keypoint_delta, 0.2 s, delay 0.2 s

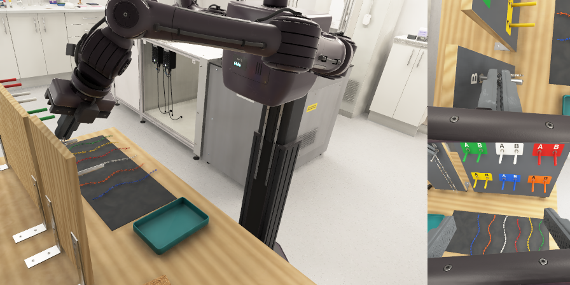R -268 171 1003, -45 60 -66, -82 2 57, 110. L -281 322 565, -52 84 11, 68 34 65, 4. Base. Camera 635, 4 49 87, 100 -9 0

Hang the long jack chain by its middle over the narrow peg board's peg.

R500500500500500500500500500 L500500499509504510491496494 B500500500
